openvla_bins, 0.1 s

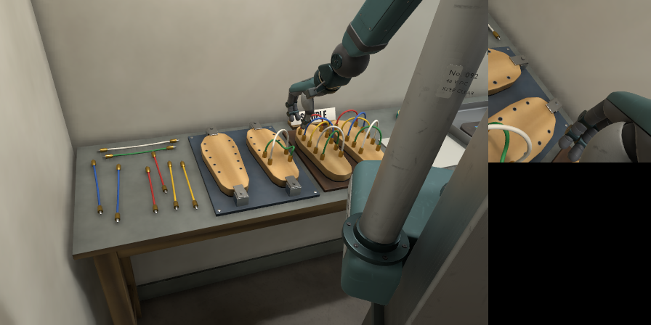R 142 -110 949, -3 78 62, -50 -55 67, 24, tips 15 27 125, 21 69 126, 4 63 124. Base. Camera 612, 6 -79 -61

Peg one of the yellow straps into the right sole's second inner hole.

128 128 128 128 128 128 154 128 119 127 126 136 126 129 125 116 128 128 128
